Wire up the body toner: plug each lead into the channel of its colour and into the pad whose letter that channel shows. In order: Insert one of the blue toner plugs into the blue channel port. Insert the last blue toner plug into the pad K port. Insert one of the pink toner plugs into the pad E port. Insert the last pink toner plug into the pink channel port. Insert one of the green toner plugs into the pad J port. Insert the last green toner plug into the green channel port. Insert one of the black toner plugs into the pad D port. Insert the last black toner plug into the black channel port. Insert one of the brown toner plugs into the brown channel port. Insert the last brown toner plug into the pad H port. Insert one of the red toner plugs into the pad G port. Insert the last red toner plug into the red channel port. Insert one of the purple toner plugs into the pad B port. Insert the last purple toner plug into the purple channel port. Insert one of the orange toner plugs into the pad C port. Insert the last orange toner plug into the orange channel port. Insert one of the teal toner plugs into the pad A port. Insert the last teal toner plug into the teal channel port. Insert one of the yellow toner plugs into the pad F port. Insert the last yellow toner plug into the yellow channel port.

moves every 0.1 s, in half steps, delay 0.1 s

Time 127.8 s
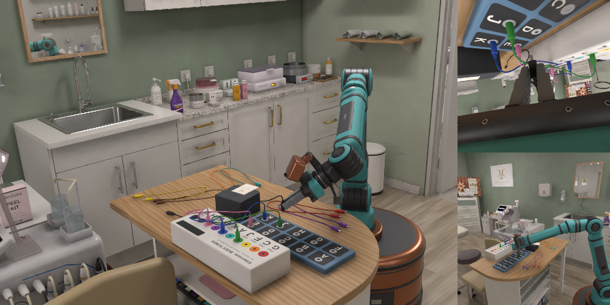C519 R535662581419558502497500400011

hold
hold
R480498499
R458500493
R434510486
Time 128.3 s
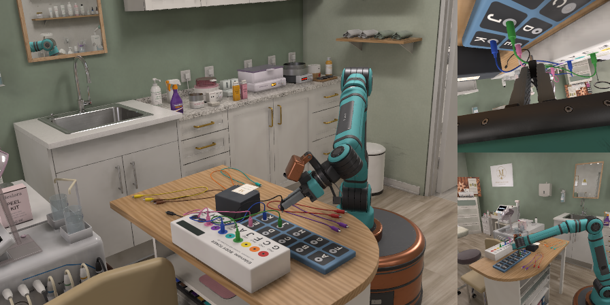C519 R533662581419558502497500400011

R424524484
R436546486
R452562491
R474566497
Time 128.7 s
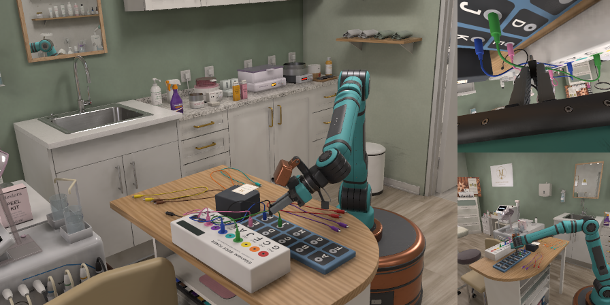C519 R522666579419558502497500400011

R488560498
R496546502
R500534502
R500526502
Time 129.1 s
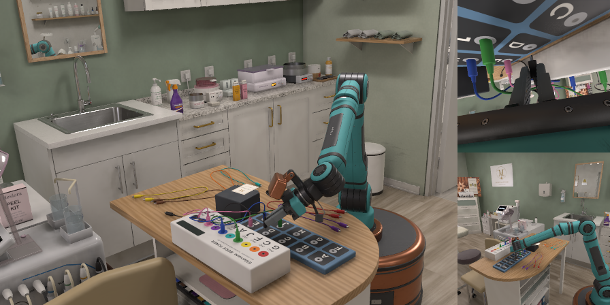C519 R520676578419558502497500400011

R498524502
R498522504
R498522504
R498520504
